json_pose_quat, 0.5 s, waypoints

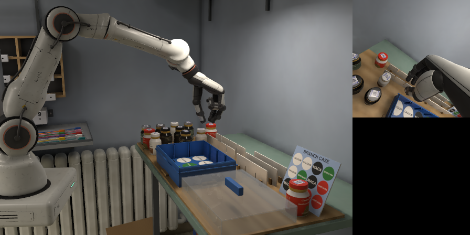R 685 307 163, 0 0 -100, 96 28 0, 16, tips 21 48 176, 34 85 178, 9 85 178, -14 57 94, -31 56 85. Base. Camera 517 -998 446, 3 98 -21, 100 -3 -1
{"arm": {"position": [0.685, 0.307, 0.163], "rotation": [0.001, -0.598, -0.801, 0.000], "gripper": 0.016, "thumb": [0.021, 0.048, 0.176], "index": [0.034, 0.085, 0.178], "middle": [0.009, 0.085, 0.178], "ring": [-0.014, 0.057, 0.094], "little": [-0.031, 0.056, 0.085]}, "base": [0.000, 0.000, 0.000]}

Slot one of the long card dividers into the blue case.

{"arm": {"position": [0.682, 0.307, 0.166], "rotation": [0.000, -0.598, -0.801, -0.001], "thumb": [0.021, 0.048, 0.177], "little": [-0.030, 0.056, 0.085]}, "base": [0.025, 0.004, 0.000]}
